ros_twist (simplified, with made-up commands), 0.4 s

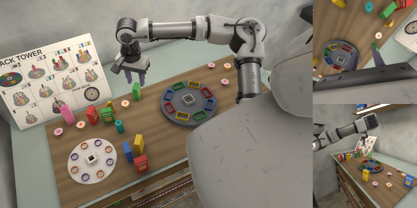R 707 134 200, 0 0 -100, 70 72 0, 40. Base. Camera 82 297 862, 58 -22 -78, -42 -91 -6

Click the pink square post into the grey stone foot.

twist: {linear: {x: 0.067, y: 0.226, z: -0.031}, angular: {x: 0.02, y: 0.01, z: -0.60}}
gripper: {position: 0.040}
cmd_vel: {linear: {x: 0.000, y: 0.000}, angular: {z: 0.000}}
